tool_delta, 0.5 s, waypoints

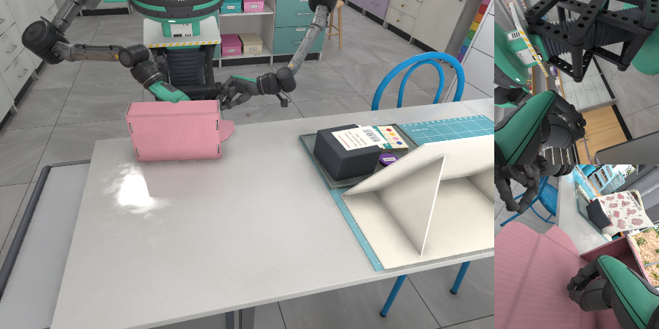R -181 507 740, 1 96 -27, 97 -8 -25, 0, tips 15 42 124, 24 50 125, 6 50 125, -10 42 61, -22 40 55. L -72 527 903, -77 47 -44, 52 7 -85, 0, tips 15 -39 124, 24 -51 126, 6 -51 126, -10 -41 66, -21 -40 59. Base. Camera 1284, 1 65 76, 100 -2 0

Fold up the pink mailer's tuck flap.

R506499525500500500500t502519492i497490496m499491495r500500500l501501499 L493501543499500500500t503473489i497513495m499512493r500500497l500500498 B500500500
